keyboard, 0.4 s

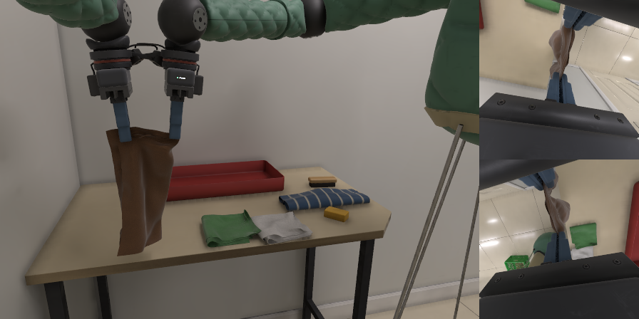R -127 131 646, -12 99 -3, -25 0 97, 2. L -217 130 623, 7 100 2, 25 0 -97, 3. Base. Camera 417, 0 28 96, 100 0 0

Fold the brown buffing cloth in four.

R> d4 f15 s20 e1 x2 L> d3 f15 s16 e2 x3
